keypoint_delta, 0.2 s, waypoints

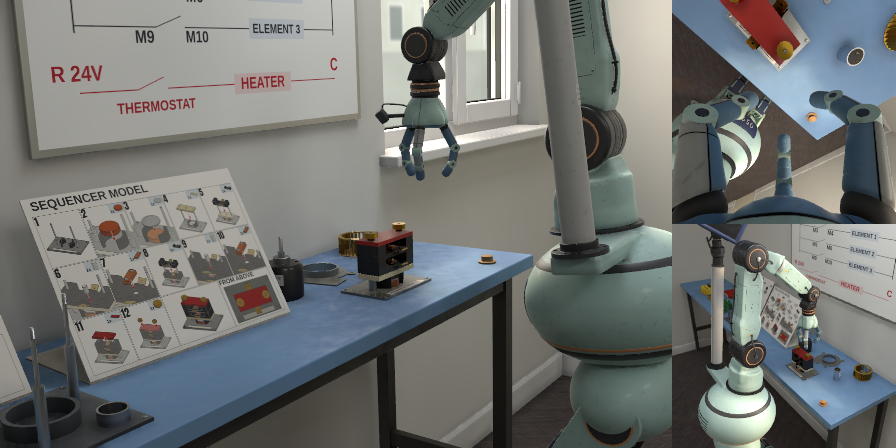R 175 215 1646, -1 100 0, 37 1 93, 66, tips 0 -41 147, 36 20 146, -36 21 147. Base. Camera 445, -1 19 98, 100 4 0

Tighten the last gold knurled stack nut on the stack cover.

R522491516501501497504499505t500500500i500500500m500500500 B500500500
